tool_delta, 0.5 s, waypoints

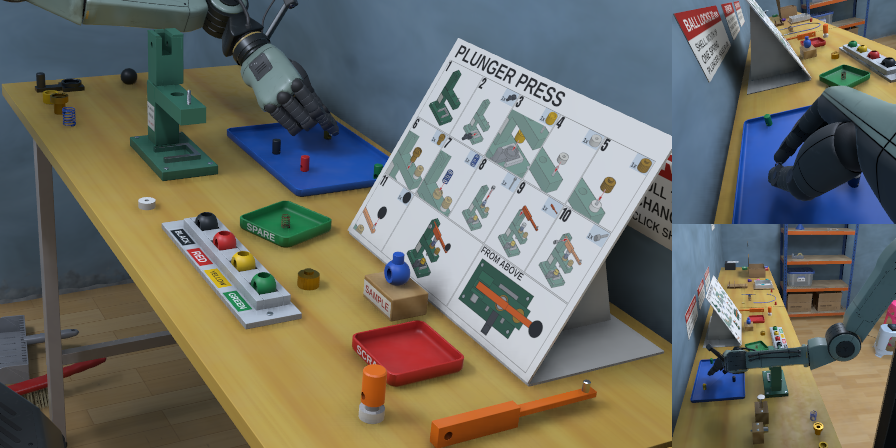R 19 572 1688, 71 70 3, 4 0 -100, 0, tips 20 42 149, 22 67 150, 8 53 80, -13 49 72. Camera 623, 2 40 91, 100 -6 0

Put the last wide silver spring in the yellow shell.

R535567417488501512500t501507498i500494499m500500500r500501499
